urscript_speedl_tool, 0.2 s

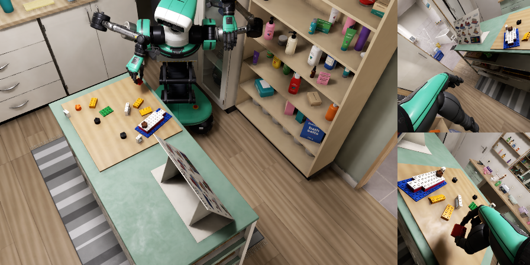R -316 1302 1426, -1 100 0, -52 -1 -86, 14, tips 18 26 124, 19 66 125, 6 45 63, -10 42 56, -22 42 51. L 161 1135 1553, 0 100 -1, -6 1 100, 96, tips 15 12 123, 21 -106 124, 4 -106 125, -13 -107 122, -28 -104 102. Base. Camera 1412, 1 78 63, 100 -1 0

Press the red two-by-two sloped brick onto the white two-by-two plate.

speedl(in_tool([0.000, 0.000, 0.000, 0.00, 0.00, 0.00]), a=5) # right
rq_move(255) # right
set_thumb([0.000, 0.000, 0.000]) # right
set_index([0.000, 0.000, 0.000]) # right
set_middle([0.000, 0.000, 0.000]) # right
set_ring([0.000, 0.000, 0.000]) # right
set_little([0.000, 0.000, 0.000]) # right
speedl(in_tool([0.000, 0.000, 0.000, 0.00, 0.00, 0.00]), a=5) # left
rq_move(0) # left
set_thumb([0.000, 0.000, 0.000]) # left
set_index([0.000, 0.000, 0.000]) # left
set_middle([0.000, 0.000, 0.000]) # left
set_ring([0.000, 0.000, 0.000]) # left
set_little([0.000, 0.000, 0.000]) # left
set_base([0.000, 0.000, 0.00])
